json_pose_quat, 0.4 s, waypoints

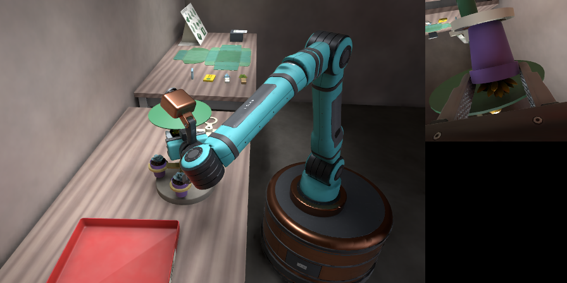R 716 159 276, 13 -98 -15, 99 13 0, 57. Base. Camera 779 913 747, -18 -81 -56, -97 22 -1
{"arm": {"position": [0.716, 0.159, 0.276], "rotation": [0.491, 0.499, 0.571, -0.429], "gripper": 0.057}, "base": [0.000, 0.000, 0.000]}

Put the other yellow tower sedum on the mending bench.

{"arm": {"position": [0.716, 0.162, 0.281], "rotation": [0.495, 0.496, 0.568, -0.433], "gripper": 0.055}}
